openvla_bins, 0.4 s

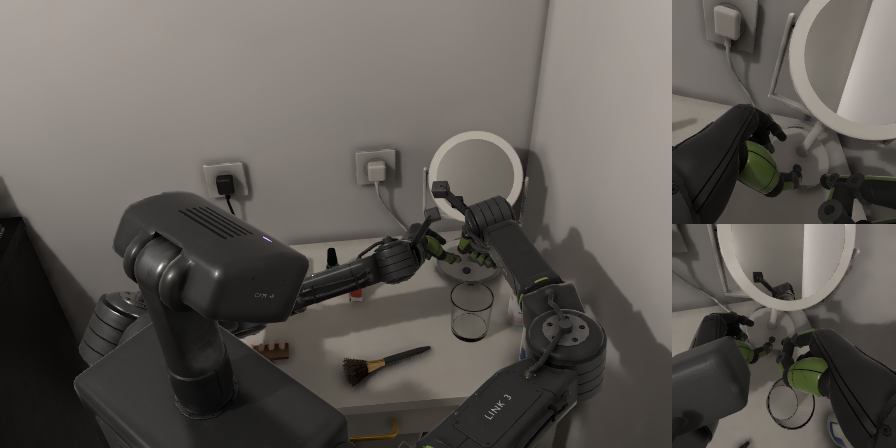R 235 78 1266, -31 68 66, 62 -38 69, 0, tips 33 78 94, 28 106 124, 5 40 64, -10 37 58, -22 37 55. L 225 51 1366, 78 28 56, 35 55 -76, 29, tips 15 -16 124, 15 -77 125, 6 -44 74, -10 -40 66, -21 -39 60. Camera 1774, -7 -77 -63

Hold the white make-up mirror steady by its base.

129 129 131 129 128 128 0 128 128 128 128 128 128 128 128 128 128 128 128 128 128 128 132 129 128 134 128 126 77 128 128 128 128 128 128 128 128 128 128 128 128 128 128 128
